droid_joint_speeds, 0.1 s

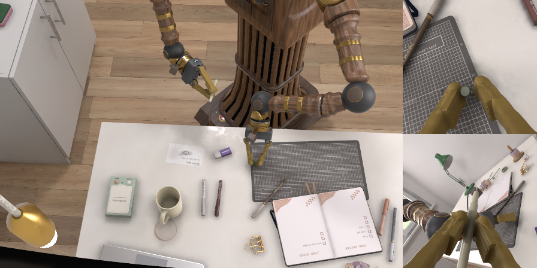R joints 104 -3 28 89 -82 60 -104, 457 141 198, 7 100 -2, 40 -5 -91, 8. L joints 62 60 83 114 23 80 112, 461 366 31, 49 42 -77, 65 -76 0, 12. Torso joints 382. Camera 983 791 1484, -28 -38 -88, -75 65 -5

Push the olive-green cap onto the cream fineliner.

[0.00, 0.00, 0.00, 0.00, 0.00, 0.00, 0.00, 1.00, 0.01, -0.02, 0.01, -0.02, 0.02, 0.00, -0.01, 0.94, 0.000]
